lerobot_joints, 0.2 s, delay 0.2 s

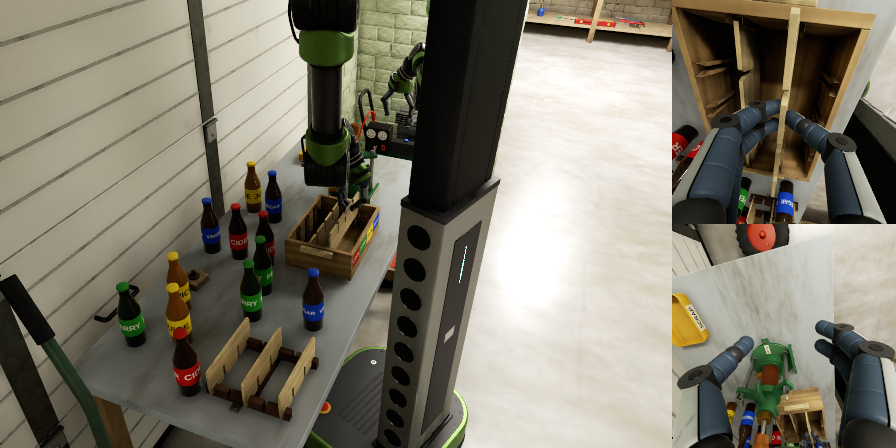R joints 52 15 82 36 -80 113, 446 -580 243, 0 0 -100, -97 -24 0, 68, tips 0 -43 145, 12 42 147, -12 42 147. L joints -54 2 81 32 -94 76, 267 -102 139, 9 7 -99, -92 -37 -11, 0, tips 0 7 144, 12 -9 146, -12 -10 146. Torso joints 837. Base. Camera -631 1003 1040, 54 -63 -56, -75 -66 2
{"right_j1.pos": 51.6, "right_j2.pos": 14.9, "right_j3.pos": 81.7, "right_j4.pos": 36.3, "right_j5.pos": -79.7, "right_j6.pos": 113.5, "right_grip.pos": 54, "right_thumb_x.pos": 0.0, "right_thumb_y.pos": -42.9, "right_thumb_z.pos": 145.4, "right_index_x.pos": 11.5, "right_index_y.pos": 42.1, "right_index_z.pos": 146.9, "right_middle_x.pos": -11.5, "right_middle_y.pos": 42.1, "right_middle_z.pos": 146.9, "left_j1.pos": -53.6, "left_j2.pos": 2.1, "left_j3.pos": 81.3, "left_j4.pos": 31.9, "left_j5.pos": -93.7, "left_j6.pos": 75.6, "left_grip.pos": 0, "left_thumb_x.pos": 0.0, "left_thumb_y.pos": 7.4, "left_thumb_z.pos": 144.1, "left_index_x.pos": 11.5, "left_index_y.pos": -9.2, "left_index_z.pos": 145.9, "left_middle_x.pos": -11.5, "left_middle_y.pos": -9.7, "left_middle_z.pos": 145.9, "t1.pos": 836.8, "forward.pos": 0.0, "left.pos": 0.0, "turn_left.pos": 0.0}

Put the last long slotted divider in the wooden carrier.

{"right_j1.pos": 51.6, "right_j2.pos": 14.9, "right_j3.pos": 81.7, "right_j4.pos": 36.3, "right_j5.pos": -79.7, "right_j6.pos": 113.5, "right_grip.pos": 54, "right_thumb_x.pos": 0.0, "right_thumb_y.pos": -43.2, "right_thumb_z.pos": 145.4, "right_index_x.pos": 11.5, "right_index_y.pos": 42.5, "right_index_z.pos": 146.9, "right_middle_x.pos": -11.5, "right_middle_y.pos": 42.5, "right_middle_z.pos": 146.9, "left_j1.pos": -53.5, "left_j2.pos": 4.9, "left_j3.pos": 69.1, "left_j4.pos": 32.0, "left_j5.pos": -85.7, "left_j6.pos": 70.4, "left_grip.pos": 0, "left_thumb_x.pos": 0.0, "left_thumb_y.pos": -14.5, "left_thumb_z.pos": 131.2, "left_index_x.pos": 11.5, "left_index_y.pos": 9.8, "left_index_z.pos": 136.8, "left_middle_x.pos": -11.5, "left_middle_y.pos": 10.1, "left_middle_z.pos": 135.9, "t1.pos": 836.8, "forward.pos": 0.2, "left.pos": -0.1, "turn_left.pos": 0.0}
